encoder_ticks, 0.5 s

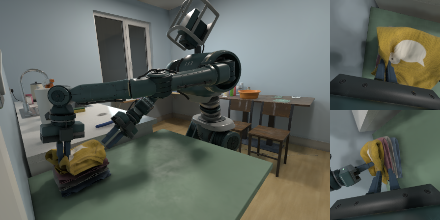R joints 52 -6 -72 80 0 -66 -32, 549 177 931, 79 34 -52, -47 -21 -86, 19. L joints 84 11 -79 22 -106 80 -55, 685 238 924, 15 5 -99, -91 -39 -15, 5. Torso joints 398. Base. Camera 540 793 1182, -35 -91 -23, -93 37 -5
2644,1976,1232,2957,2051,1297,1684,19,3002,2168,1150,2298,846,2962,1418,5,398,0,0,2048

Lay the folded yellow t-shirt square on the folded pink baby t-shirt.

2643,2019,1243,3045,2107,1245,1646,19,3001,2167,1150,2295,846,2961,1415,0,398,0,0,2048
